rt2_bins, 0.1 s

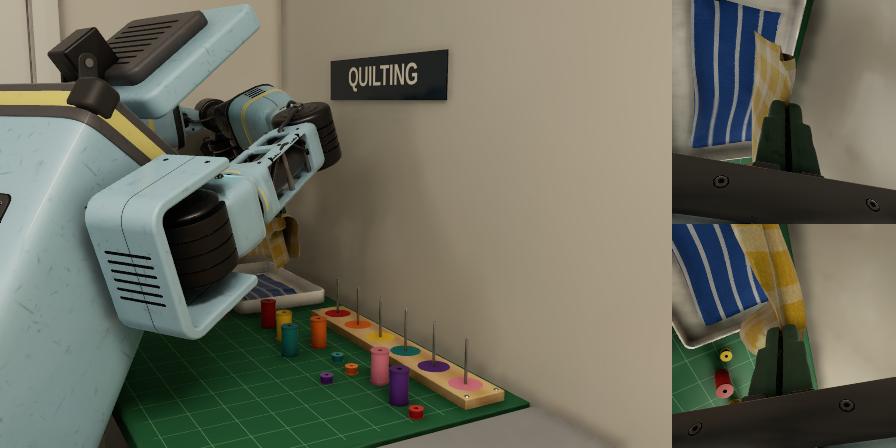R 636 -9 199, 34 -22 -92, 77 -49 40, 2. L 723 126 197, 33 -21 -92, 77 -50 39, 2. Base. Camera -563 -810 418, 86 48 -17, 49 -87 0

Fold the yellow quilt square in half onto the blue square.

0 133 128 125 126 126 128 255 133 128 125 127 126 128 255 128 128 128
